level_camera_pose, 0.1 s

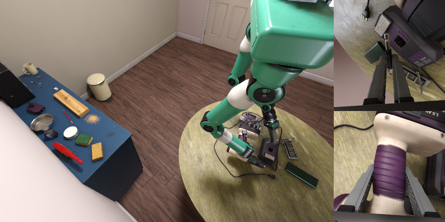R 471 917 462, 37 74 56, 92 -19 -35, 51. L 652 880 453, 33 78 -53, -9 58 81, 9. Base. Camera 1017, -1 78 62, 100 2 0
R618729366537574556592481465051 L663720363533578447491558581009 B500500500

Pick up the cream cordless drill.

R620728356544570556590466473041 L665719350525577441510559580000
